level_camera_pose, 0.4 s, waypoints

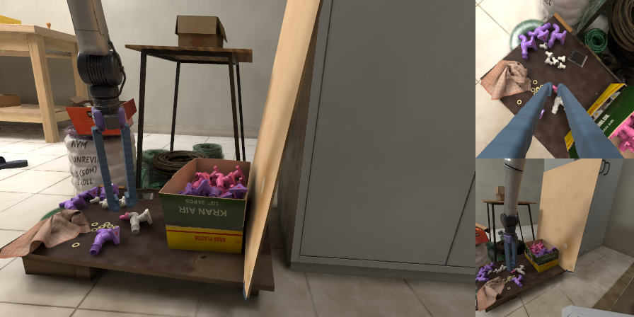R -358 389 761, -2 99 16, 83 -7 55, 18. Camera 560, 1 29 96, 100 -4 0
R411597440498599516583493555018

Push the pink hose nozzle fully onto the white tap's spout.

R411598441499600507535494594037
